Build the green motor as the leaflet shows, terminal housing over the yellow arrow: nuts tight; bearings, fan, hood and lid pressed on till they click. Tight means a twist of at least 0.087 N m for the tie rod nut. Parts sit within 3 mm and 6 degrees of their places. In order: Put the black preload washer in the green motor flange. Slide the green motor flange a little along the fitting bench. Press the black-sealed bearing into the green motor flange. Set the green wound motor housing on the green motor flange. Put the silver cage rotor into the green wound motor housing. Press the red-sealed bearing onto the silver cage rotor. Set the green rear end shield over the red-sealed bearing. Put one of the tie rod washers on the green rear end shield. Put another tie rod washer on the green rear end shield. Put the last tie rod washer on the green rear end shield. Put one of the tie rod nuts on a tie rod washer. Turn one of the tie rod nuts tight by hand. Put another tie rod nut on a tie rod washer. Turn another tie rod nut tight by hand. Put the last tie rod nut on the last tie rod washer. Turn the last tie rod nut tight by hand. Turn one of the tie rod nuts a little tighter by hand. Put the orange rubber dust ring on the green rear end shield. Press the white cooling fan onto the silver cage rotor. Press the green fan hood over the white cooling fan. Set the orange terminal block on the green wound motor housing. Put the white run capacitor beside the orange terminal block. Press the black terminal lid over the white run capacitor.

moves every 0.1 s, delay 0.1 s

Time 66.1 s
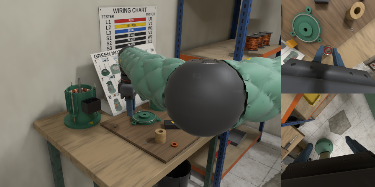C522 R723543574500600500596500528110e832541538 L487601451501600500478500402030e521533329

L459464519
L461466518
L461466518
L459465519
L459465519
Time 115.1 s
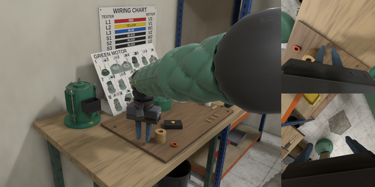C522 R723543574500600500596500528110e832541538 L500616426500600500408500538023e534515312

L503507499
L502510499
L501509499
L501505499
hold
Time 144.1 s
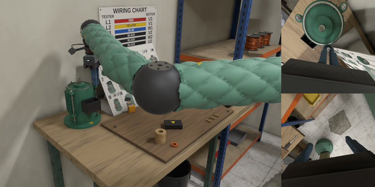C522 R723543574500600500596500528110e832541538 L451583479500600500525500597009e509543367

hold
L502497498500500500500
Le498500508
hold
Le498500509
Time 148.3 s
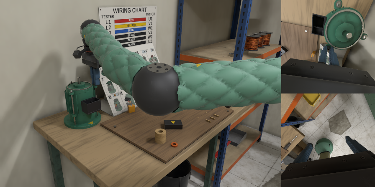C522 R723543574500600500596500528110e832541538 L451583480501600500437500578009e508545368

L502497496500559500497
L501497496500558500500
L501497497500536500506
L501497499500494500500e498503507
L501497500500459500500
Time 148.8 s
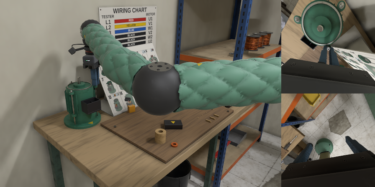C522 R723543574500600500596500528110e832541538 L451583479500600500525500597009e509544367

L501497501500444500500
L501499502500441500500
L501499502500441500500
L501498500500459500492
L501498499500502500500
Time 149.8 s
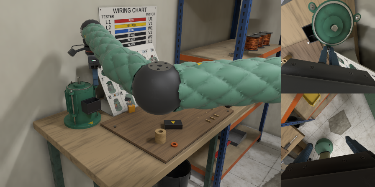C522 R723543574500600500596500528110e832541538 L451583479500600500490500599009e509544367

L502497498500503500500
L502497500500465500500
L501498501500445500500
L500499502500442500500
L500499502500441500500
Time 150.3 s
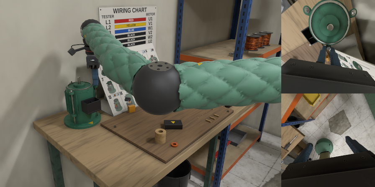C522 R723543574500600500596500528110e832541538 L451583479500600500483500598015e509544367

L500498501500452500492
L501497499500492500500
L502497497500533500500
L502498497500555501500
L502498496500560500500e499501503
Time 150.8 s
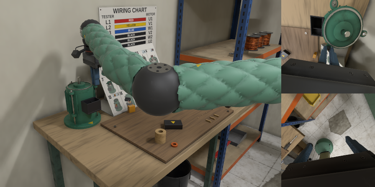C522 R723543574500600500596500528110e832541538 L451583480501600500446500584009e508545368

L502498496500557500497
L501498497500549500506
L502498498500512500500
L502498500500472500500
L501498501500447500500
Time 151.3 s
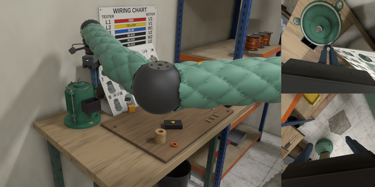C522 R723543574500600500596500528110e832541538 L451583479500600500523500597013e509543366

L501497502500441500500
L501497501500441500500
L501498501500447500492
L501498499500482500500
L502498498500527500500
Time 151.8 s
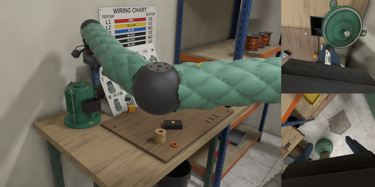C522 R723543574500600500596500528110e832541538 L451583480500600500433500574015e509544368

L502498497500553500500
L502498496500559500500
L501498496500558500497
L501498496500556500500
L501498497500539500500
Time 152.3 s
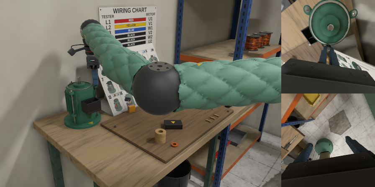C522 R723543574500600500596500528110e832541538 L451583479500600500501500600009e509544367

L501498498500518500500
hold
hold
L502498499500477501506
L502498500500455501500
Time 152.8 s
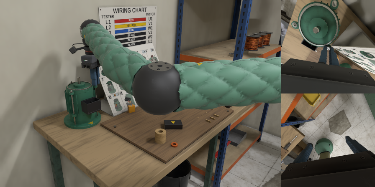C522 R723543574500600500596500528110e832541538 L451583479501600500536500593009e509544367

L501498501500442500500
L501498501500441500500e498506510
L501498501500441500500
L500497501500447500492
L501498500500482500500
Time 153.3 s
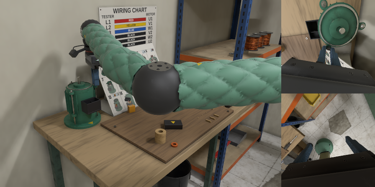C522 R723543574500600500596500528110e832541538 L451583479500600500448500585015e509544367

L502498499500526500500
L502498497500552500500
L502498496500560500500
L502498496500559500500
L501498496500555500506
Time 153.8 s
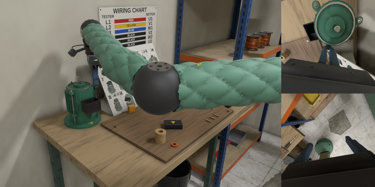C522 R723543574500600500596500528110e832541538 L451583479500600500481500598009e509544367

L502498498500521500500
L502498500500477500500
L501498501500450500500
L501498501500443500500
L501498501500441500500
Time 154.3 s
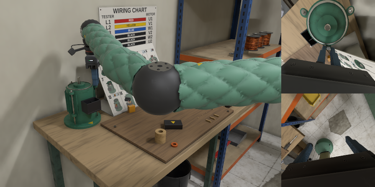C522 R723543574500600500596500528110e832541538 L451583479500600500491500600015e509544367

L500498501500443500492e498506510
L500498500500475500500
L502497499500520500500
L503497497500549501500
L502497497500559501500
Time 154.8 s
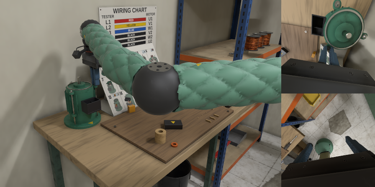C522 R723543574500600500596500528110e832541538 L451583480501600500440500580009e508544368

L502497496500560500497
L502497496500557500506
L502497498500529500500
L502497499500487500500
L502497501500455500500
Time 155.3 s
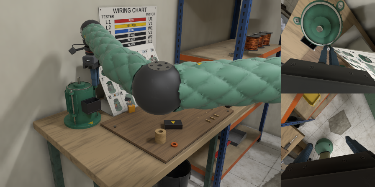C522 R723543574500600500596500528110e832541538 L451583479500600500525500597009e509543366

L501498501500443500500
L500499502500441500500
L500498501500440500500
L501498500500466500492
L501497498500510500500
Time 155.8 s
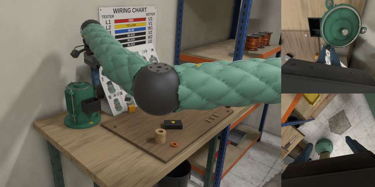C522 R723543574500600500596500528110e832541538 L451583480500600500437500578015e508545368

L502498497500545500500e499501504
L502498497500558500500
L502498497500559500500
L501498496500558500497
L501498497500537500506
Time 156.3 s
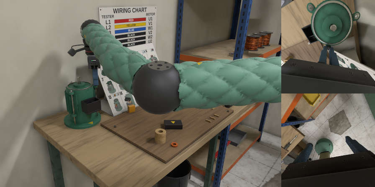C522 R723543574500600500596500528110e832541538 L451583479500600500493500600009e509543367

L501498499500494500500
L502498500500460500500
L501498501500444500500
L501497502500441500500
L500497502500442500500
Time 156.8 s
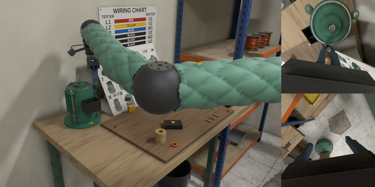C522 R723543574500600500596500528110e832541538 L451583479500600500478500597015e509544367

L501498500500459500492
L501499498500501501500
L502498497500539501500
L502497497500556500500
L502497497500560500500
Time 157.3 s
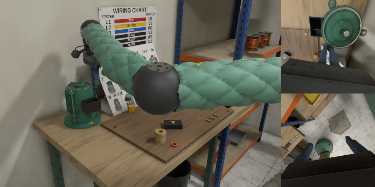C522 R723543574500600500596500528110e832541538 L451583480500600500449500586010e509544367

L502497497500558500500
L502497497500543500506
L502497499500504500500
L502497500500466500500
L501498501500446500500
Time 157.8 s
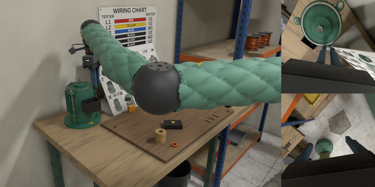C522 R723543574500600500596500528110e832541538 L451583479500600500520500598015e509543366

L501499501500441500500
L500499501500441500500e498505509
L500498501500451500492
L501497500500492500500
L501498497500533500500
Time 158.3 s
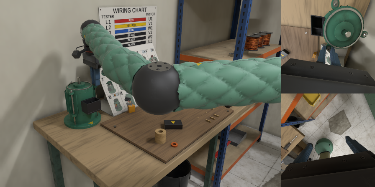C522 R723543574500600500596500528110e832541538 L451583480500600500432500573015e508544368

L501498496500555501500
L501498495500559501500
L500498496500559501497
L500498496500552500506
L499498498500514500500
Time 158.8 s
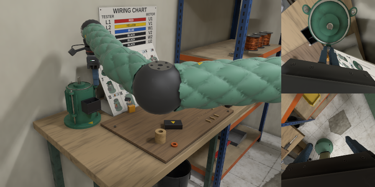C522 R723543574500600500596500528110e832541538 L451583479500600500504500600009e509543367

L500498500500472500500
L501498501500449501500
L502497501500442501500
L501497501500441500500
L500497501500446500492
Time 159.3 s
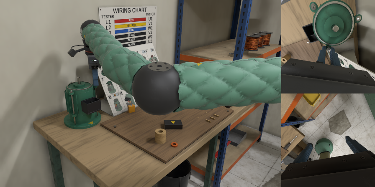C522 R723543574500600500596500528110e832541538 L451583479500600500467500594015e509544367

L500498500500482500500
L502498498500527500500
L502498497500552500500
L502498496500558500497
L502498496500559500500
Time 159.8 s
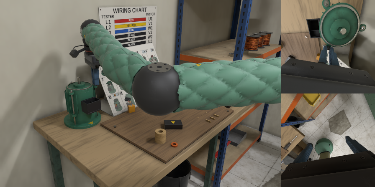C522 R723543574500600500596500528110e832541538 L451583480500600500461500592009e509544367

L501498496500557500500
L501498497500538500500
L501498498500517500500
hold
hold
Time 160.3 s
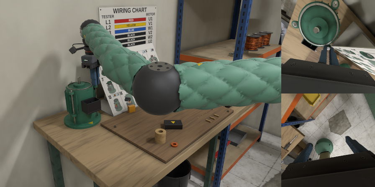C522 R723543574500600500596500528110e832541538 L451583479501600500536500593009e509544367

L502498499500477500506e498504508
L502498500500455501500
L502498501500443501500
L501498501500441500500
L501498501500440500500
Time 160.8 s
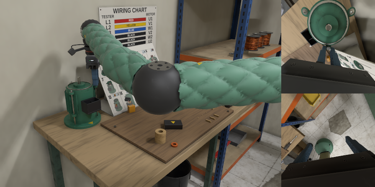C522 R723543574500600500596500528110e832541538 L451583479500600500487500599015e509543367

L500498501500446500492
L501498500500482500500
L502498498500528500500
L502498497500553500500
L502497497500559500500
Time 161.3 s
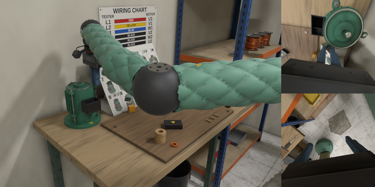C522 R723543574500600500596500528110e832541538 L451583480500600500443500582015e509544367

L502498497500557500500
L502498497500553500505
L502498498500521500500
L502498499500478500500e498504508
L501498501500451500500
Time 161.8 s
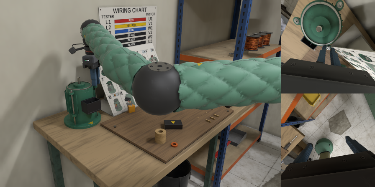C522 R723543574500600500596500528110e832541538 L451583479500600500524500597016e509544367

L501498502500442500500
L501499502500440500500
L500498501500442500491
L500497499500475500500
L501497498500519500500
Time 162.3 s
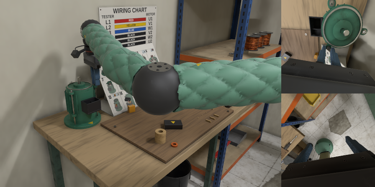C522 R723543574500600500596500528110e832541538 L451583480500600500435500576016e508544368

L502497497500549501500
L502498497501558501500
L502497497500559500500
L502497496500558500506
L502497498500529500500
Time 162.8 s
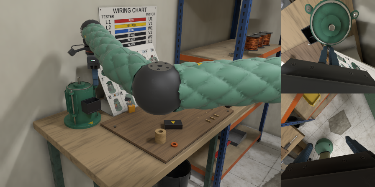C522 R723543574500600500596500528110e832541538 L451583479500600500498500600009e509544367

L502497499500486500500
L502498501500454500500
L501499501500442500500
L500499502500441500500e497506512
L500498501500440500500
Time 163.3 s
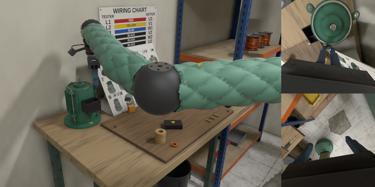C522 R723543574500600500596500528110e832541538 L451583479500600500475500597015e509544367

L501497500500467500492
L502498498500510500500
L502498497500545500500
L502498497500557500500
L502498497500558500500
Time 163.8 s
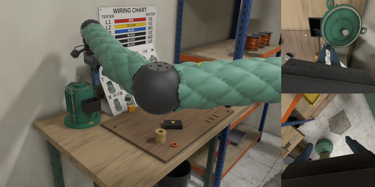C522 R723543574500600500596500528110e832541538 L451583479500600500454500589015e509544367

L501498497500557500500
L501498498500536500505
L502498499500495500500
L502498500500459500500
L501498501500443500500
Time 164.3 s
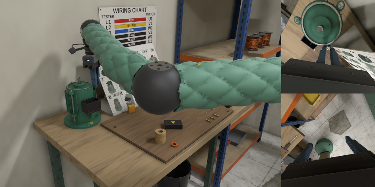C522 R723543574500600500596500528110e832541538 L451583479500600500518500598015e509543367

L500498502500442500500
L500498501500442500500
L501498500500458500492
L501497499500502501500
L502497498500540501500
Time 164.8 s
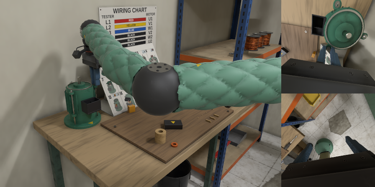C522 R723543574500600500596500528110e832541538 L451583480501600500430500572015e508545368

L502497497500556500500
L502497497500559500500
L502497497500558500497
L501497497500551500497
L501497497500531500497
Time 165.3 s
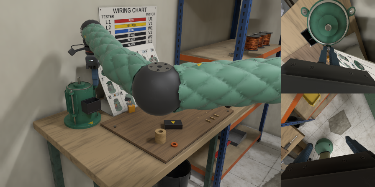C522 R723543574500600500596500528110e832541538 L451583479500600500509500600010e509544367

L501497498500511500497
hold
hold
L502497499500499500497
L502497499500499500514
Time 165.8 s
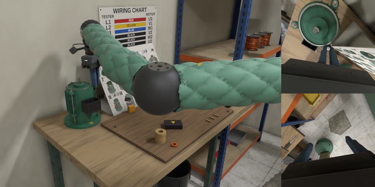C522 R723543574500600500596500528110e832541538 L451583479500600500536500593010e509544367

L502497499500500500507
hold
L501498499
hold
hold
hold
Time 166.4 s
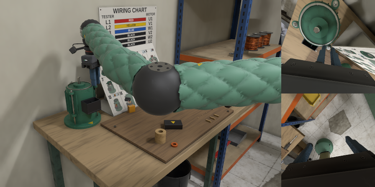C522 R723543574500600500596500528110e832541538 L451583479501600500536500593017e509544367

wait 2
L502488499e498502507
L505479499
L521478501500499501500
L539488502500498500500
L551499502500497500500
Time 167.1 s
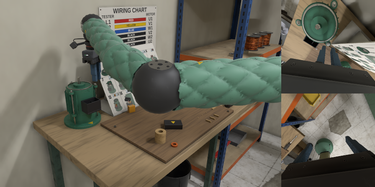C522 R723543574500600500596500528110e832541538 L454577479500600500535500594017e509542366

L555506502500496500500
L556512503500497500500
L556513504501497499500
L556512504501497499500
L557512503500497499506
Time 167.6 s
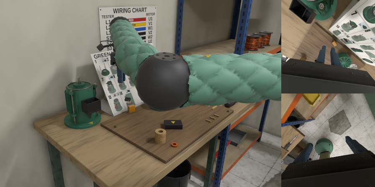C522 R723543574500600500596500528110e832541538 L481581481500600500530500595017e510537358

L557512503500497500500
L557513503500497500500
L556513503500497499500
L556512504500496499500
L556512504
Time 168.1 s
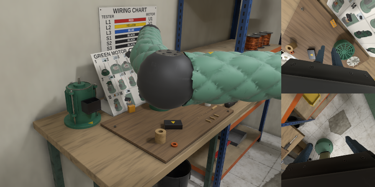C522 R723543574500600500596500528110e832541538 L509588483500600500525500597023e511535356

L556512504500497500500
L556512503500497500500
L555512503501497499500
L557512503501497499500
L557512504500497500500
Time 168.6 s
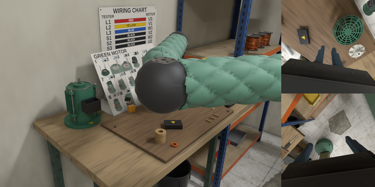C522 R723543574500600500596500528110e832541538 L538595485500600500520500598023e510541361

L555512504500497500500
L557513504500497499500e497529535
L556513503500497499500
L556511503500497500500
L555512503500497500500
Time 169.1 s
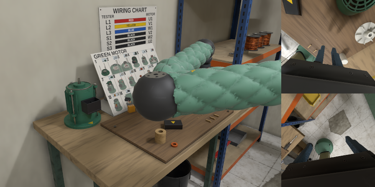C522 R723543574500600500596500528110e832541538 L566602487500600500514500599023e508553375

L555512504500497500500
L555512504500497500500
L552512503500497500500
L537514501
L522516500
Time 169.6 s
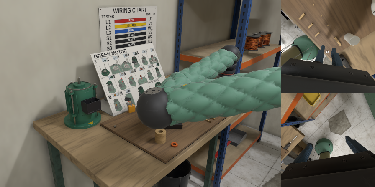C522 R723543574500600500596500528110e832541538 L594609489500600500508500600023e510571397

L509510500
L503504499
hold
hold
L501499500500499500500
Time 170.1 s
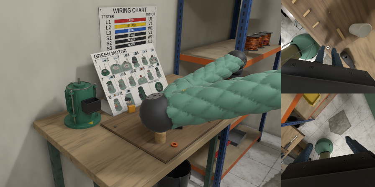C522 R723543574500600500596500528110e832541538 L599614490500600500508500600023e512576401

hold
L500502499500499500500
L500508499500498500500
L500513499500497500500
L500513499
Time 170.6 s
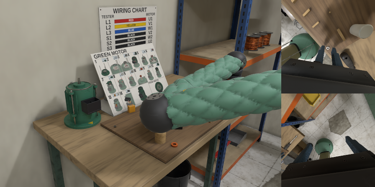C522 R723543574500600500596500528110e832541538 L599616490500600500506500600023e512577400

L500509499
L500505499
hold
L501499499
L501499499500500500477
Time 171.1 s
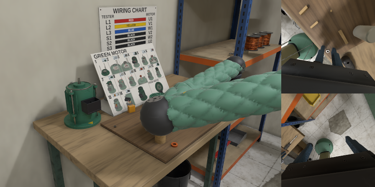C522 R723543574500600500596500528110e832541538 L599620490500600500504500600023e512578399

hold
hold
hold
hold
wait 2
L496490499
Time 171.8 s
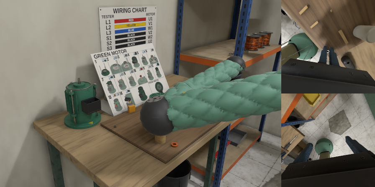C522 R723543574500600500596500528110e832541538 L599620490500600500504500600009e512578399

L489480499
L474474499500501500500
L459473498500502500500e492468475
L448476498
L444479498500502500500
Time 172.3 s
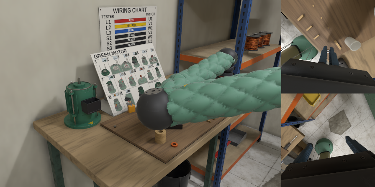C522 R723543574500600500596500528110e832541538 L586610489500600500506500600009e510569392

L444482498500502500500
L444482499
L444481499500502501500
L444481498
L444481498501502501500
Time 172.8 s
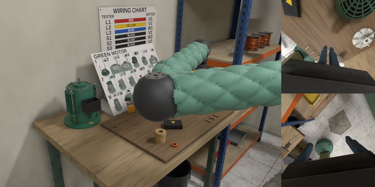C522 R723543574500600500596500528110e832541538 L557601489500600500509500600009e508552374

L444482498501502500500
L443482498500502500500
L444482498500502500500
L445481499500502501500
L445481499500502501500
